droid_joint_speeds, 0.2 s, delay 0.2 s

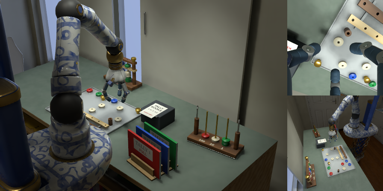R joints -49 33 -28 108 22 43 -84, 457 198 151, 0 0 -100, -4 100 0, 55, tips 0 -35 146, 31 18 146, -31 18 146. Torso joints 571. Base. Camera -578 -989 1029, 62 61 -49, 70 -72 -1

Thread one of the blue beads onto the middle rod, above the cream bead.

[-0.42, 0.30, 0.17, -0.32, 0.00, -0.04, 0.38, 0.61, 0.000, 0.000, 0.000, 0.000, 0.000, 0.000, 0.000, 0.000, 0.000, 0.000, 0.000, 0.000, 0.00]
